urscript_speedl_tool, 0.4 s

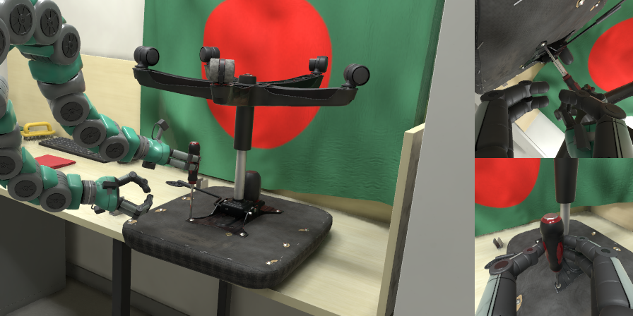R -101 351 1325, 76 30 58, 60 2 -80, 25, tips 0 -21 144, 12 21 146, -12 21 145. L -193 435 1261, 89 13 44, -27 -63 73, 12, tips 0 15 129, 12 -14 130, -12 -14 130. Camera 591, 2 25 97, 100 -7 0

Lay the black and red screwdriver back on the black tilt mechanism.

speedl(in_tool([0.005, 0.010, 0.001, 0.74, -0.02, -0.22]), a=5) # right
rq_move(234) # right
set_thumb([0.000, 0.000, 0.000]) # right
set_index([0.000, 0.000, 0.000]) # right
set_middle([0.000, 0.000, 0.000]) # right
speedl(in_tool([0.000, 0.000, 0.000, 0.00, 0.00, 0.00]), a=5) # left
rq_move(230) # left
set_thumb([0.000, 0.000, 0.000]) # left
set_index([0.000, 0.000, 0.000]) # left
set_middle([0.000, 0.000, 0.000]) # left
